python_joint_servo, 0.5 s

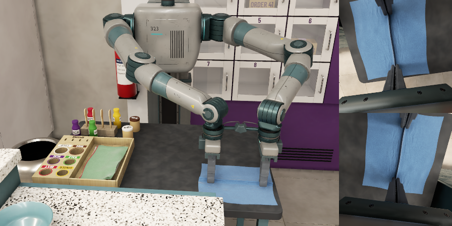R joints 81 -16 -101 38 92 -78 -30, 688 160 13, 0 0 -100, 100 -9 0, 2. L joints 85 40 -104 74 -89 72 -60, 706 335 13, 1 0 -100, -100 9 -1, 2. Torso joints 717. Base. Camera 1724 41 731, -91 -2 -41, -2 100 -1
right.servo_j([1.416, -0.278, -1.765, 0.662, 1.597, -1.359, -0.525])
right.gripper.move(0.002)
left.servo_j([1.488, 0.693, -1.818, 1.293, -1.559, 1.255, -1.055])
left.gripper.move(0.002)
torso.move(0.717)
base.move(0.000, 0.000, 0.000)

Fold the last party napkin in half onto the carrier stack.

right.servo_j([1.450, -0.257, -1.750, 0.718, 1.597, -1.381, -0.493])
right.gripper.move(0.000)
left.servo_j([1.521, 0.706, -1.809, 1.322, -1.553, 1.285, -1.052])
left.gripper.move(0.000)
